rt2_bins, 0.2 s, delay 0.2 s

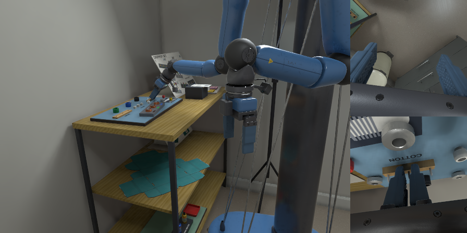R 394 -602 902, 52 -38 -77, 59 81 0, 11. L 288 215 939, 0 0 -100, 0 100 0, 94. Base. Camera 578 749 1200, -21 -93 -30, -97 24 -5

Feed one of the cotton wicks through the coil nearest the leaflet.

0 128 128 128 128 128 128 255 128 128 128 128 128 128 0 128 128 128
